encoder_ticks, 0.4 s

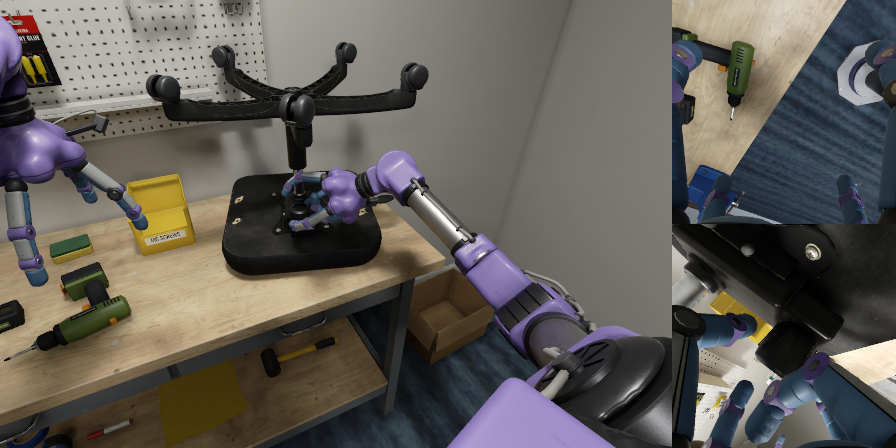R joints 23 48 78 105 -74 -116, 738 -501 155, 71 45 -55, -54 84 0, 80, tips 0 -50 179, -26 0 113, 0 50 179, -65 0 179. L joints 91 -23 20 57 -144 142, 736 -37 320, 0 0 -100, -47 -88 0, 195, tips 0 110 179, 110 0 179, 0 -110 179, -110 0 179. Camera 87 -57 667, 62 -53 -57, -65 -76 0
2311,2596,2937,3238,1211,727,80,0,-50,179,-26,0,113,0,50,179,-65,0,179,3085,1787,2272,2699,413,3658,195,0,110,179,110,0,179,0,-110,179,-110,0,179

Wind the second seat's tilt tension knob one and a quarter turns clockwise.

2504,2526,2678,3381,900,566,80,0,-50,179,-26,0,113,0,50,179,-65,0,179,3085,1788,2272,2700,412,3659,195,0,110,179,110,0,179,0,-110,179,-110,0,179
